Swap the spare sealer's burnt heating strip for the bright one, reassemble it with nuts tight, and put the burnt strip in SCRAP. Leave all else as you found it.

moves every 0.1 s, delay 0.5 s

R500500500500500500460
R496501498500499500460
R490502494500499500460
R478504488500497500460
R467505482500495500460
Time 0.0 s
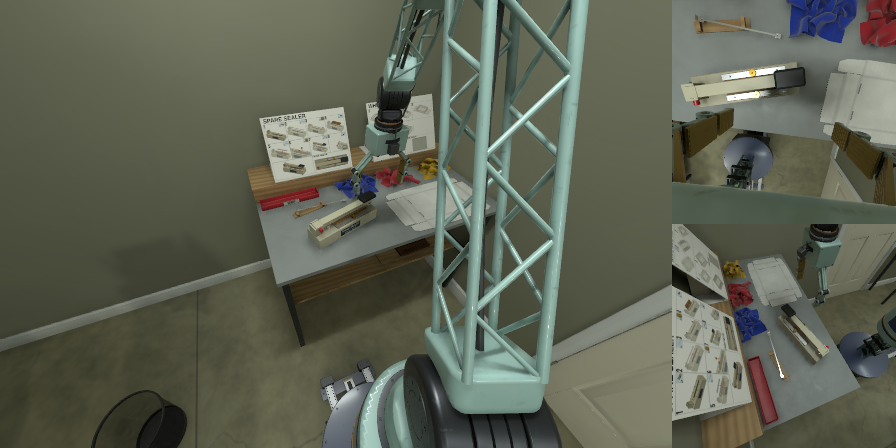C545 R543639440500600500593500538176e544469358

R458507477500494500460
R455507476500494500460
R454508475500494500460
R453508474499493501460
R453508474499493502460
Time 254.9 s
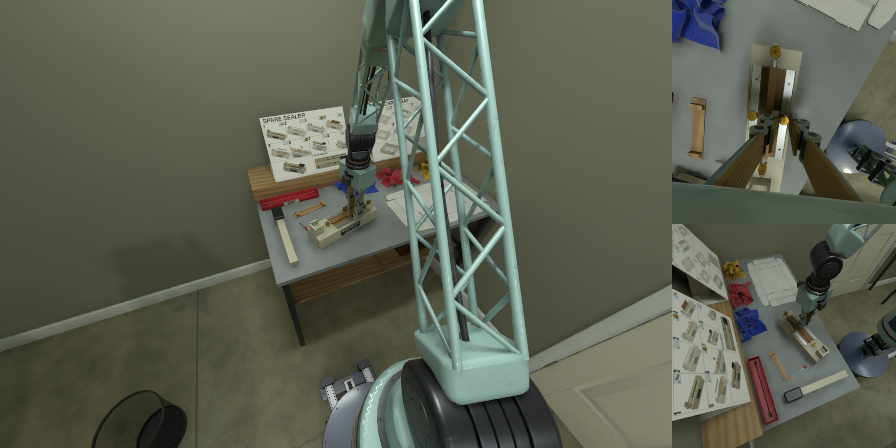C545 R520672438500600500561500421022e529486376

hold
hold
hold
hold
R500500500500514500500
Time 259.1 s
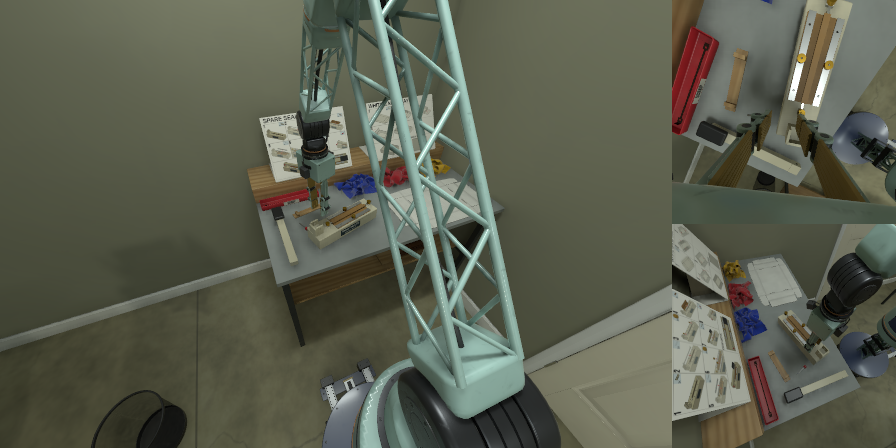C545 R480658432501600501576500435050e504480363

R465531495500470501500
R466534496500472502500
R470532496500475502500
R478524497501481501500
R485515498501488501500
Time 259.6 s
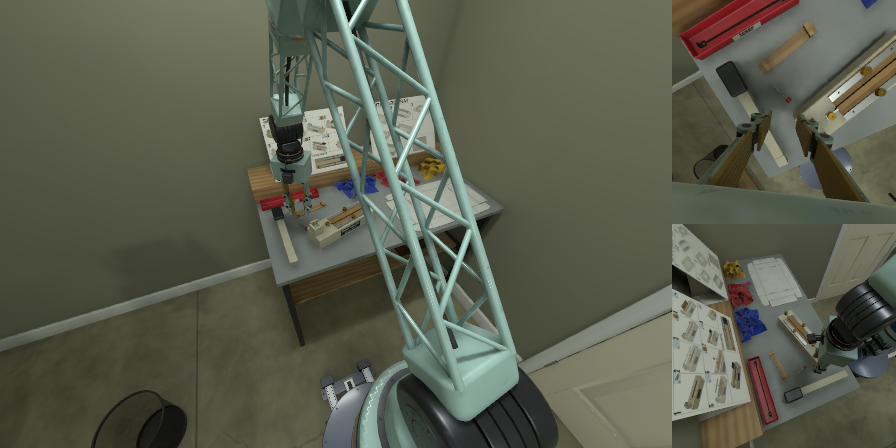C545 R460662429501600500600499490050e491486364

R493507498501494502500
hold
R501500500
hold
hold
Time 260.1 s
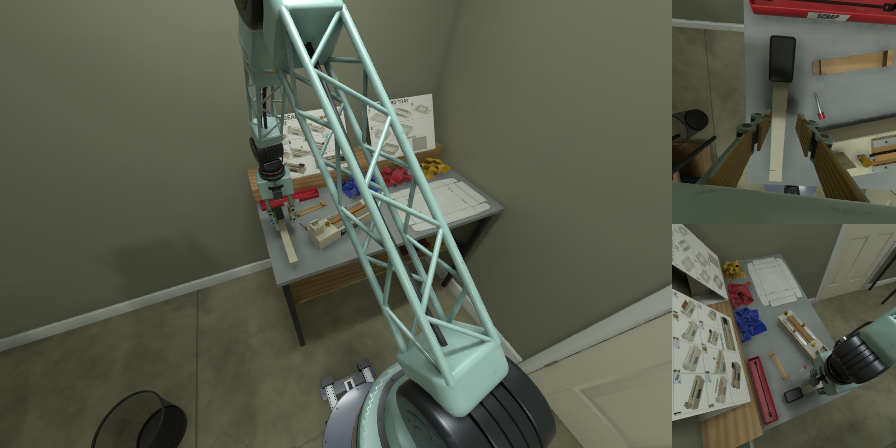C545 R444677427502600500594498535050e479497368

hold
R500501500
R500503500
R500506501
R500510501
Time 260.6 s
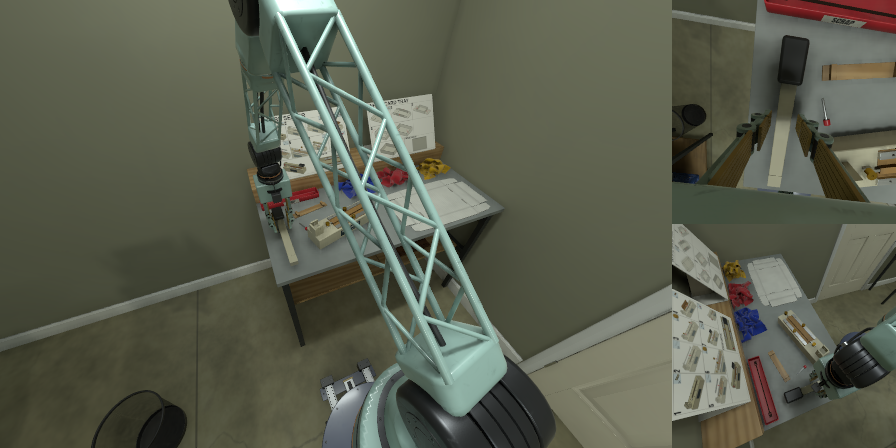C545 R443679426500600501592500538050e479497368

R500514500
R500515500
R500512500500501500500
R500508500
R500504500500500500500
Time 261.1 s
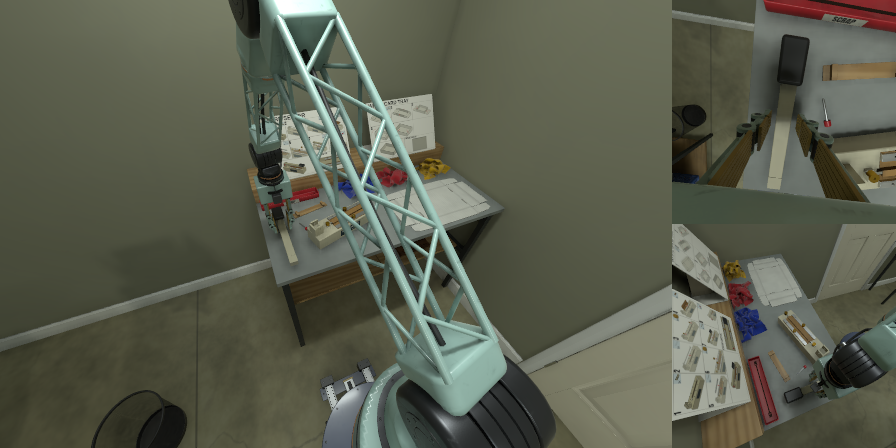C545 R443681427500600501592500538050e478499369

hold
R500500500
R500500500500500500473
hold
hold
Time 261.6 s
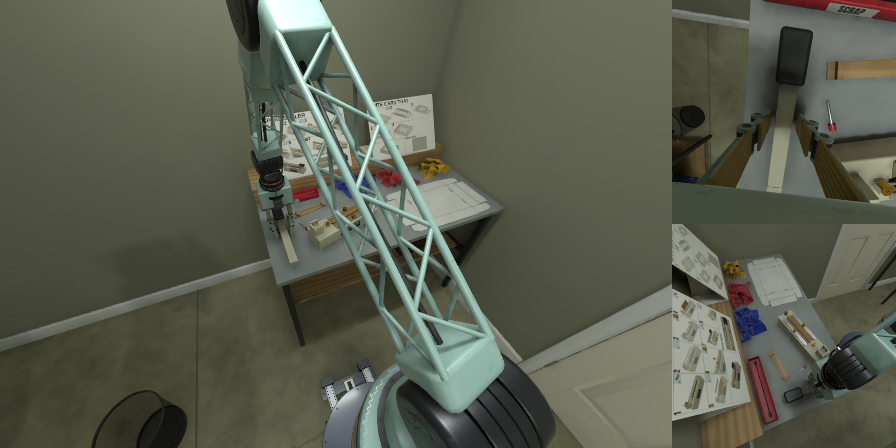C545 R443687427500600500593500538050e477503372

hold
hold
hold
hold
hold
R500497500
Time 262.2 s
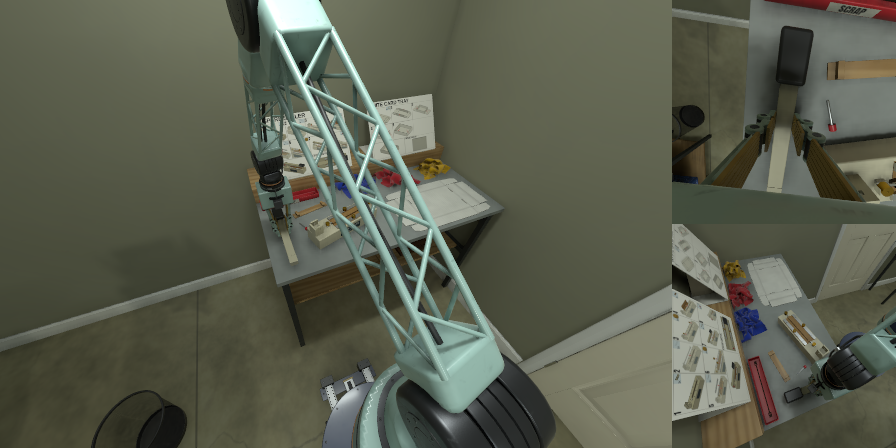C545 R443687427500600500593500538031e477503372

R500492500
R500481500
R501472500
R504463500500502500500
R508459502500504500500
R518458504499509500500
R527461506499514500500
R536466508499518500500
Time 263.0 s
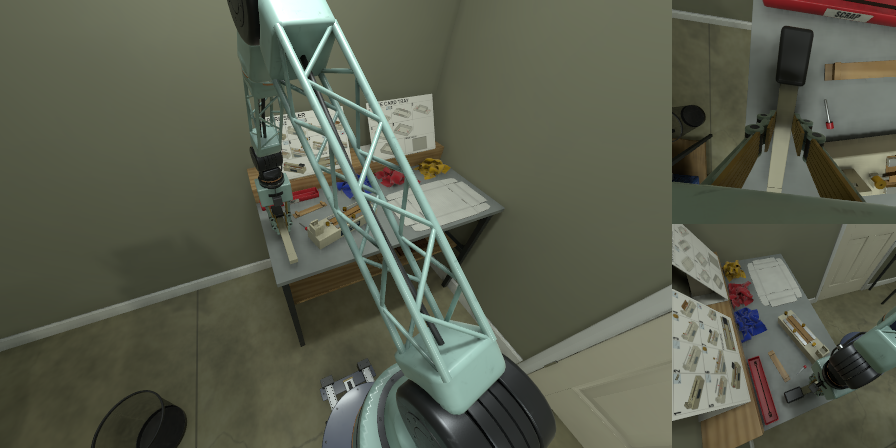C545 R444680427500600501593500538031e479498369

R541472510499521500500
R546482511499524499500
R549491511499525499500
R551496512500526499500
R553498512500527499500
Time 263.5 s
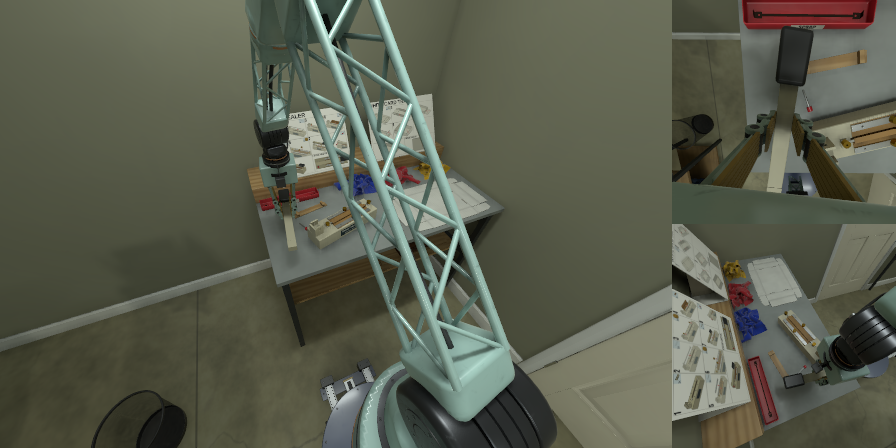C545 R455659429499600501598501518031e491484362

R553500511500527498500
R553501511500527498500
R551501512500526498500
R551503512500526498500
R545508510500523498500
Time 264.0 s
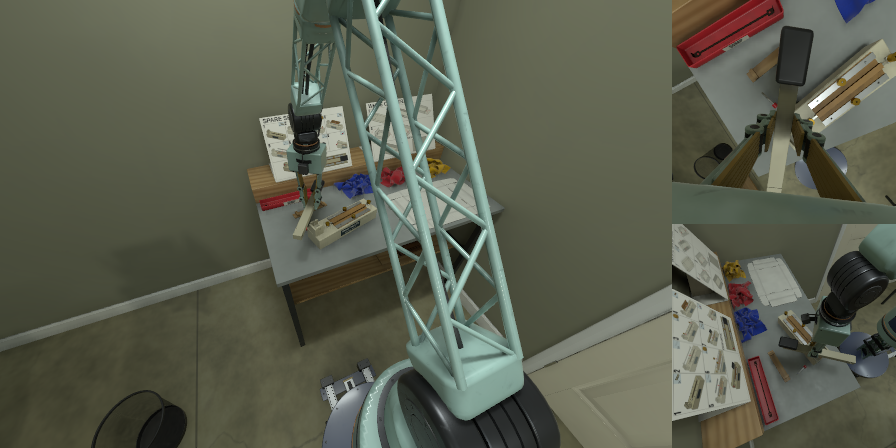C545 R481654435498600500595502470031e509479364

R537511508501518499500
R523511505501511498500
R512508502500506498500
R503504501
hold
